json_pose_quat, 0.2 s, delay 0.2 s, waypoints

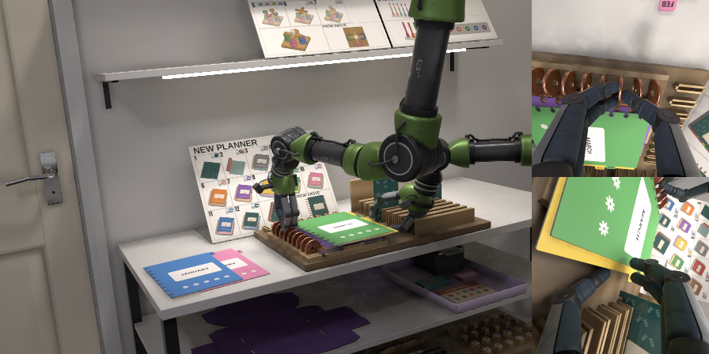R 435 119 838, 69 47 -55, 45 31 84, 27, tips 0 -23 146, 12 21 147, -12 21 146. L 537 350 847, -4 0 -100, 100 -4 -4, 2, tips 0 10 144, 12 -10 146, -12 -10 146. Base. Camera -796 1016 1295, 89 -41 -21, -43 -90 -8
{"right": {"position": [0.435, 0.119, 0.838], "rotation": [0.222, 0.412, 0.777, 0.421], "gripper": 0.027, "thumb": [0.000, -0.023, 0.146], "index": [0.012, 0.021, 0.147], "middle": [-0.012, 0.021, 0.146]}, "left": {"position": [0.537, 0.350, 0.847], "rotation": [0.013, -0.722, -0.692, 0.013], "gripper": 0.002, "thumb": [0.000, 0.010, 0.144], "index": [0.012, -0.010, 0.146], "middle": [-0.012, -0.010, 0.146]}, "base": [0.000, 0.000, 0.000]}

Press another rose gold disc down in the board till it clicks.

{"right": {"position": [0.434, 0.119, 0.838], "rotation": [0.224, 0.407, 0.779, 0.420], "thumb": [0.000, -0.022, 0.146]}, "left": {"position": [0.539, 0.350, 0.851], "rotation": [0.014, -0.722, -0.691, 0.012], "gripper": 0.003, "index": [0.012, -0.011, 0.146], "middle": [-0.012, -0.011, 0.146]}, "base": [0.000, 0.000, -0.001]}
